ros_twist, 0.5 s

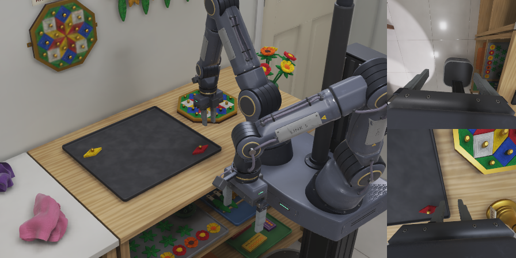R 36 -498 81, -1 6 -100, -100 -3 0, 31. L 422 140 280, 0 0 -100, 0 -100 0, 110. Base. Camera 1110 868 1189, -49 -67 -55, -81 59 0

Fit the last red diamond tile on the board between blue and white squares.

right_twist: {linear: {x: 0.151, y: 0.099, z: -0.065}, angular: {x: 0.04, y: 0.00, z: 0.00}}
right_gripper: {position: 0.031}
left_twist: {linear: {x: 0.000, y: 0.001, z: 0.000}, angular: {x: 0.00, y: 0.00, z: 0.00}}
left_gripper: {position: 0.110}
cmd_vel: {linear: {x: 0.000, y: 0.000}, angular: {z: 0.000}}
